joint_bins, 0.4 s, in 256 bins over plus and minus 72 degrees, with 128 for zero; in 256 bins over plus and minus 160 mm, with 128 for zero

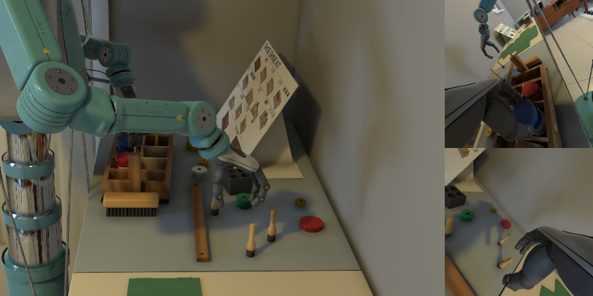R joints 31 53 -52 93 38 -43 30, 484 -312 133, 0 0 -100, 98 20 0, 56, tips 15 11 124, 23 82 125, 6 82 125. L joints -13 32 -34 120 30 -54 -22, 238 101 89, -1 -2 -100, -50 86 -2, 48, tips 15 -14 124, 24 -77 125, 6 -77 125. Torso joints 456. Base. Camera 325 -1510 800, 9 91 -41, 100 -8 5

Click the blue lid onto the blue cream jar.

128 128 128 128 128 128 128 147 128 128 128 128 128 128 128 128 128 128 127 127 124 128 131 126 87 128 128 128 128 128 128 128 128 128 128 128 128 128
